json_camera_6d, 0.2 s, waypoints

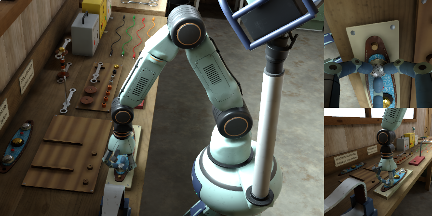R -147 211 1499, -8 81 58, -74 -43 51, 22, tips 0 -19 132, 16 10 132, -16 9 132. Base. Camera 1090, 8 -81 -59
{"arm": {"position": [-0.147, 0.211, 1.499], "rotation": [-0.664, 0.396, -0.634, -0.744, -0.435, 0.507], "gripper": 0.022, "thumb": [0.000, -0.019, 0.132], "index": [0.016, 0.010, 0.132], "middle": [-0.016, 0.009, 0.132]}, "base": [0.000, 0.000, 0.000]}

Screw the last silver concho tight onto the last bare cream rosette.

{"arm": {"position": [-0.148, 0.212, 1.498], "rotation": [-0.895, 0.209, -0.394, -0.440, -0.551, 0.709], "gripper": 0.007, "thumb": [0.000, -0.018, 0.131], "index": [0.012, 0.007, 0.130], "middle": [-0.012, 0.007, 0.130]}, "base": [0.000, 0.000, 0.000]}
